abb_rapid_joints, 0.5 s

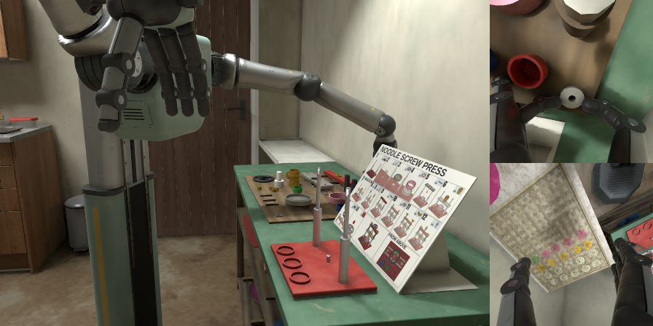R joints 5 139 -11 102 -73 46 13, 376 -546 440, 0 0 -100, 0 100 0, 126, tips 0 -75 145, 23 74 147, 0 74 147, -23 74 147. L joints 82 29 -126 40 -57 25 -34, 645 419 14, -1 0 -100, 81 58 -1, 27, tips 0 24 128, 23 -95 136, 0 -21 130, -23 -88 140. Torso joints 750. Base. Camera 599 -892 469, -32 92 -22, 94 33 -1
T_ROB_R: MoveAbsJ [4.5,138.5,-10.7,102.3,-72.9,46.1,12.7], vmax, fine, tool0;
T_ROB_R: g_MoveTo 126.1;
T_ROB_R: Set_thumb [0.0,-75.3,145.1];
T_ROB_R: Set_index [23.0,73.6,146.7];
T_ROB_R: Set_middle [0.0,73.6,146.7];
T_ROB_R: Set_ring [-23.0,73.6,146.7];
T_ROB_L: MoveAbsJ [82.5,29.2,-126.3,39.8,-57.3,24.8,-34.5], vmax, fine, tool0;
T_ROB_L: g_MoveTo 27.1;
T_ROB_L: Set_thumb [0.0,24.1,128.4];
T_ROB_L: Set_index [23.0,-94.9,135.8];
T_ROB_L: Set_middle [0.0,-20.8,129.9];
T_ROB_L: Set_ring [-23.0,-88.1,139.7];
Set_torso [749.8];
Set_base [0.0,0.0,0.0];

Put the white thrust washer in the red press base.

T_ROB_R: MoveAbsJ [4.7,138.5,-10.8,102.4,-73.0,46.1,12.7], vmax, fine, tool0;
T_ROB_L: MoveAbsJ [94.3,44.1,-120.3,67.4,-65.7,12.9,-27.2], vmax, fine, tool0;
T_ROB_L: g_MoveTo 12.1;
T_ROB_L: Set_thumb [0.0,20.1,126.9];
T_ROB_L: Set_index [23.0,-88.7,140.1];
T_ROB_L: Set_middle [0.0,-15.8,127.8];
T_ROB_L: Set_ring [-23.0,-81.7,143.0];
Set_base [-0.1,0.1,0.0];
